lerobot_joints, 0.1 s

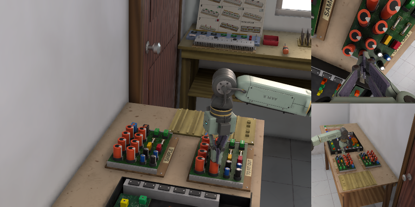R joints -32 102 84 64 82 99 68, 857 -11 79, 2 -1 -100, -98 21 -2, 0. Torso joints 569. Base. Camera 1545 939 809, -40 -81 -43, -90 44 3
{"j1.pos": -32.1, "j2.pos": 101.5, "j3.pos": 84.4, "j4.pos": 64.5, "j5.pos": 82.0, "j6.pos": 99.2, "j7.pos": 68.4, "grip.pos": 0, "t1.pos": 568.7, "forward.pos": 0.0, "left.pos": 0.0, "turn_left.pos": 0.0}

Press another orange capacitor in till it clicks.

{"j1.pos": -31.9, "j2.pos": 100.2, "j3.pos": 85.5, "j4.pos": 64.5, "j5.pos": 82.4, "j6.pos": 98.3, "j7.pos": 68.4, "grip.pos": 0, "t1.pos": 566.9, "forward.pos": 0.0, "left.pos": 0.0, "turn_left.pos": 0.0}
